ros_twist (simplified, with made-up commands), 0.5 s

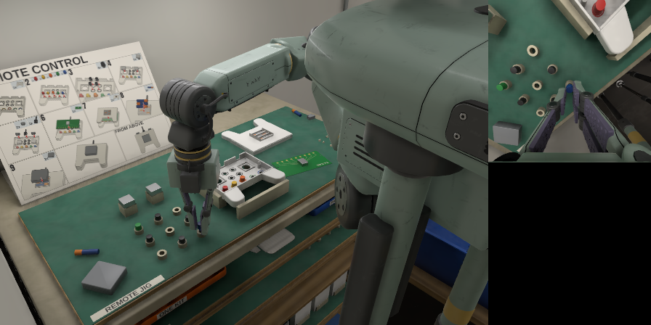R 457 202 55, 0 0 -100, -59 -80 0, 11. Base. Camera -83 432 551, 72 -44 -53, -53 -85 -1

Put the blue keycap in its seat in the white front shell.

twist: {linear: {x: 0.081, y: -0.170, z: 0.084}, angular: {x: -0.08, y: 0.08, z: -0.66}}
gripper: {position: 0.009}
cmd_vel: {linear: {x: 0.000, y: 0.000}, angular: {z: 0.000}}
